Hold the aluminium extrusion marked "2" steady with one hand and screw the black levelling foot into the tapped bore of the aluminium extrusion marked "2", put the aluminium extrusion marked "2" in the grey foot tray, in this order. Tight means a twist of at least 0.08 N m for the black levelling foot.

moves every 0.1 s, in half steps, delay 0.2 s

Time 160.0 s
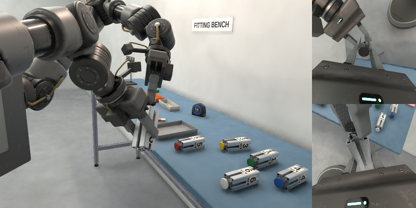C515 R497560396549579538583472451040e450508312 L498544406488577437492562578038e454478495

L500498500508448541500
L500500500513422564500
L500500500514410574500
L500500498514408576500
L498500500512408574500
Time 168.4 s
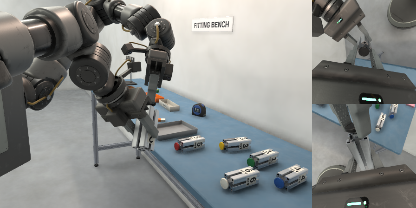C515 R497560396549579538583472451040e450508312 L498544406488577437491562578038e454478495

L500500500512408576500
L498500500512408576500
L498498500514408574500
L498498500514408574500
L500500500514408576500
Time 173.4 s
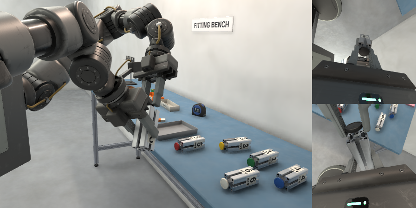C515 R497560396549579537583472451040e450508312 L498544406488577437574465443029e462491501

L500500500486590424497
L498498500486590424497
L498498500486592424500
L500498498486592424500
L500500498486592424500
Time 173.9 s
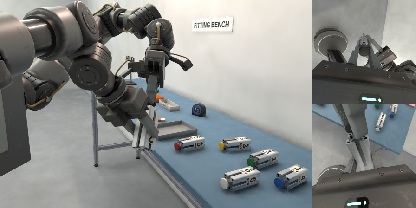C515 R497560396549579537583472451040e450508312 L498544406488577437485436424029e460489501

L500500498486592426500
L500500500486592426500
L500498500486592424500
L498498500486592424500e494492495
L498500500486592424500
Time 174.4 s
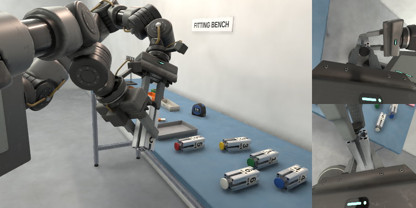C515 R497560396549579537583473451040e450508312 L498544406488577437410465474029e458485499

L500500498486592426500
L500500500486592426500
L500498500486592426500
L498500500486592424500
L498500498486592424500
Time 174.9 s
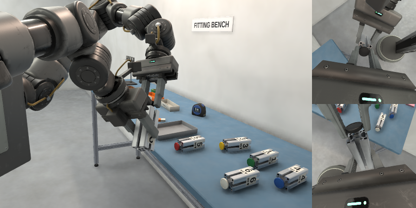C515 R497560396549579538583472451040e450508311 L498544406488577437416525547029e457483497

L500500498486592424500
L500500498489574438500
L500500500494542465500
hold
hold
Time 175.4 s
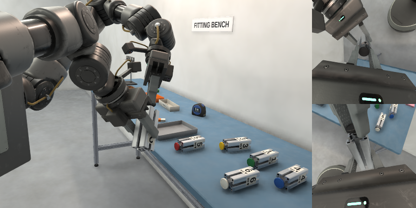C515 R497560396549579537583472451040e450508312 L498544406488577437489562578029e455479495

hold
L500498498500498500515
L500498498500498500509
hold
L498500500500500500500
L498500500502494504500
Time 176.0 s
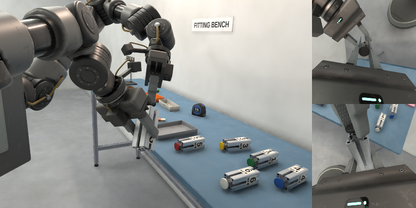C515 R497560396549579538583472451040e450508311 L498544406489577437492562578037e454478495

L498500500505466529500
L500500500508434553500
L500500500513414570500
L500500500512410574500
L500498500514410576500
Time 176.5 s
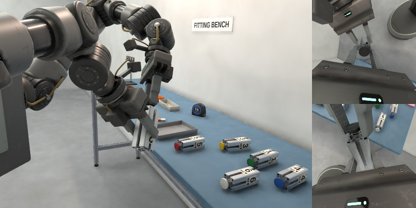C515 R497560396549579538583472451040e450508312 L498544406489577437457553573038e455479495

L498500500514408576500
L498500500514408576500
L498500500514408574500
L500498500514408574500
L500498500514408574500e511520511
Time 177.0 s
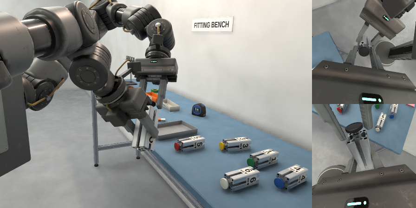C515 R497560396549579538583472451040e450508312 L498545406488577437402500519038e457483497

L500500500514406576500
L498500500512408576500
L500500500514408576500
L498500498514408574500
L500500498514408574500
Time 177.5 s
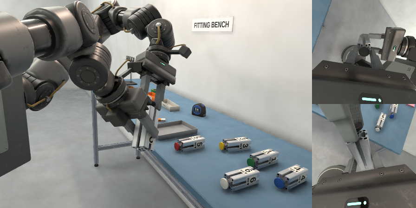C515 R497560396549579538583472451040e450508312 L498544406488577437434446447038e459487500

L498498498514408574500
L500498500514408576500
L500500500514408576500
L500500500514408576500
L498500500514408574500
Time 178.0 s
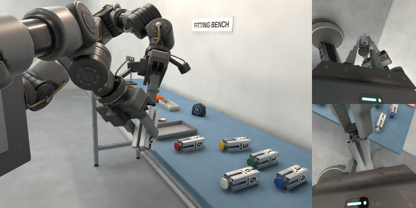C515 R497560396549579538583472451040e450508312 L498544406488577437526441423038e461489501

L498498500514408574500
L498500500514408574500
L500500500514408576500
L500500500514408576500e512518505
L500500500512408576500
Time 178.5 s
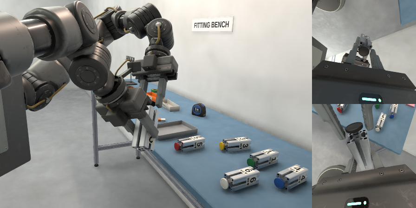C515 R497560396549579538583472451040e450508312 L498544406489577437594489469038e462492502

L500500500512408574500
L498500500514408574500
L498498498514408576500
L498498498514408576500
L500500500513414570500
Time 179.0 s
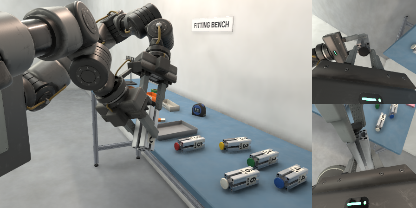C515 R497560397549579538583472451040e450508312 L498544406489577437578546543038e464495503

L500500500507444547500
L498500500504474521500
hold
L498498500500500500500
hold
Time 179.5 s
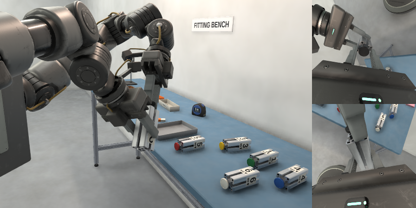C515 R497560397549579538583472451040e450508312 L498544406489577437526563573038e465497503

L500500500
L500500500500500500488
hold
hold
hold
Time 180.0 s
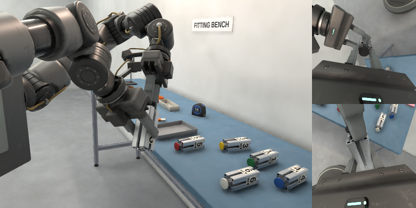C515 R497560396549579538583472451040e450508312 L498544406488577437526564573030e465497503

L500500500498518486500
L500500500492550459497
L500500500489578436497
L498500500488590424497e496494498
L498498500486592424500
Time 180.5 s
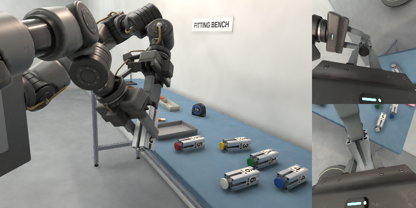C515 R497560396549579537583472451040e450508312 L498544406488577437549560563029e465496503

L500500498486592424500
L500500500486592426500
L500500500486592424500
L498500500486590424500
L498500498486592424500
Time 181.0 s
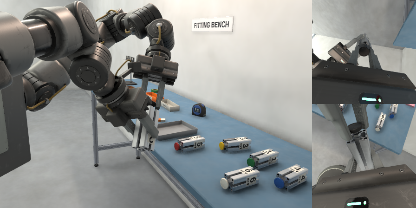C515 R497560396549579537583472451040e450508312 L498545406488577437599513497029e464494502

L500500498488592424500
L500500500488590424500
L500500500486592424500
L500500500486590424500e496494500
L500500500486592424500
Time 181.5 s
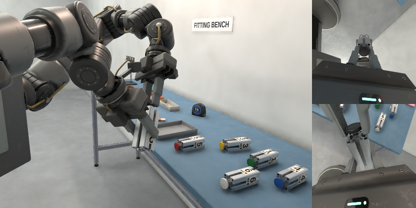C515 R497560396549579538583472451040e450508312 L498545406488577437559455433029e462491501

L500500498486592424500
L500500498486592424500
L500498498486592424500
L498498500486592426500
L498500500486592424500
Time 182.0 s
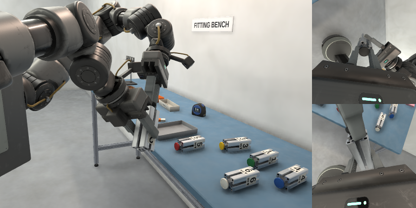C515 R497560396549579537583472451040e450508312 L498545406488577438466438429029e460488500

L500500500486592424500
L500500498486592426500
L500500498486592426500
L500500498486592426500e494492495
L498500500486592424500
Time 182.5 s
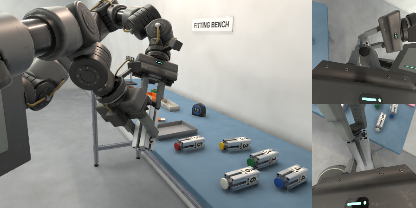C515 R497560396549579537583473451040e450508312 L498545406488577437403477489029e458485499

L498500500486592424500
L498498500486592426500
L500500498486592426500
L500500498486592424500
L500500498486592424500
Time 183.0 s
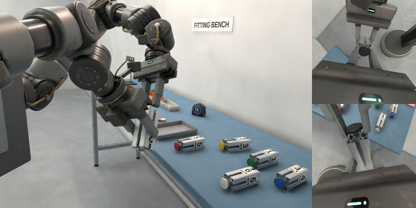C515 R497560396549579538583472451040e450508312 L498545406488577437427537558029e456482497

L498500500491576439506
L498500500494544465500
hold
R498498500502496502500
L500500500500502498500
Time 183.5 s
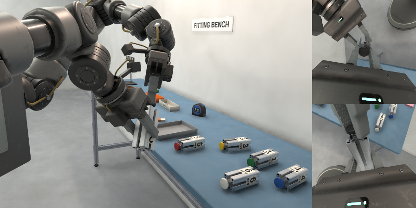C515 R497560396550579537582472450040e450508312 L498545406488577437490562578029e455479495

hold
hold
hold
L498500500500500498537
hold
hold
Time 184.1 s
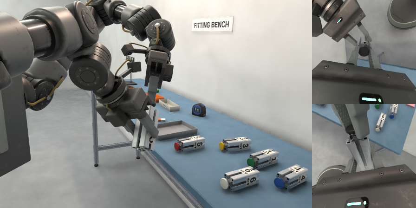C515 R497560396549579538583472451040e450508311 L498545406488577437491562578029e455479495

hold
hold
hold
L500498500500496504500
L500496502499478524500
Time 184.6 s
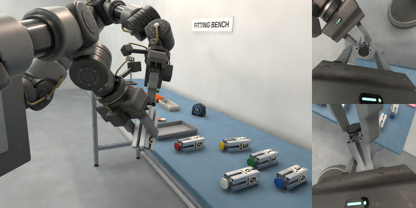C515 R497560396548579538583473452040e450508311 L498545405489577437492562578066e454479495

L500494504499454548500
L501496506498434574500
R500500500498502498500 L503498506501424589500
L505502507503420599500
L506504505505422601500
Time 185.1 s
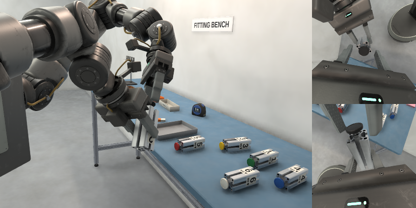C515 R497560396548579538583473452040e450508311 L498544406485573433456555571066e456483498

L502506502507426605500
R500498500 L502506502511430606500e527570531
L504506502515434608500
L504506502516436610500
L504506502518442613500
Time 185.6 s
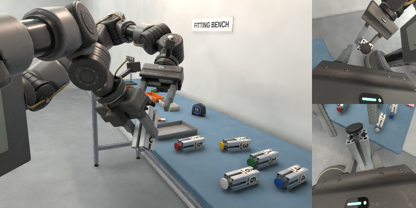C515 R497560396549579537583472451040e450508312 L499545407474559423404487523066e463498506

L502506502520446615500
L502506502524450617500
L502506502526454617500
L502506502528458618500
L504506502529462620500
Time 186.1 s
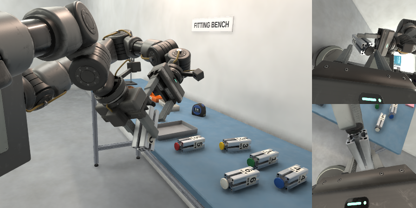C515 R497560396549579537583472451040e450508312 L500547408464542417455414476066e468513510

L504508502531468620500e514546503
L504508502531474620500e515528496
L504506502531480608500e513518493
L502504502528484592500e513514493
L500504500521490567500e509512495
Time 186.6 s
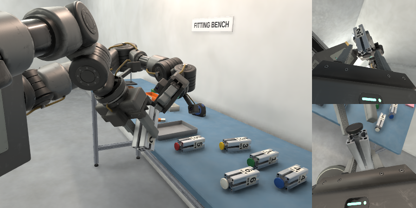C515 R497560396549579537583472451040e450508312 L501548409456524413552428454066e471523511

L498502496513494546500e509506493
L488504479506498523500
L478506459e514486481
L471508449
L473506453500500500500
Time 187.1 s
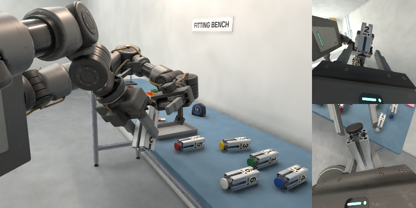C515 R497560397549579537583472451040e450508312 L501549408454514413583472451066e473525510

L481504468
L490502483
hold
hold
hold
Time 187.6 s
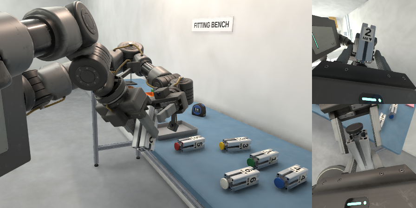C515 R497560396549579537583472451040e450508312 L496551399453514413583472451066e476523506

L500500500500500500460
L500500500500500500460
L500500500500500500460
L498500500500500500460
R498498500 L498498500500500500490
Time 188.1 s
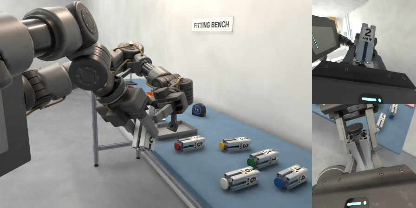C515 R497560396549579537583472451040e450508312 L496551398453514413583472451041e477523506

L500498500500500500490
L500498500500500500490
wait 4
R498500500500500500530
hold
hold
hold
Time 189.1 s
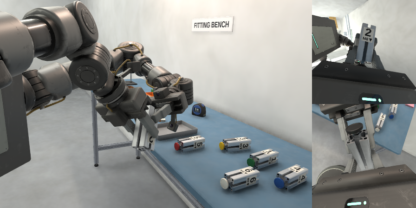C515 R497560396549579537583472451040e450508312 L496551398453514413583473451040e477523506

hold
hold
R489482489 L509510513505496492500
R467450472e475452469 L524528539514490479500
R444424456e457424451 L536542574526486465500
R431414446e440410441 L539548605535484453500
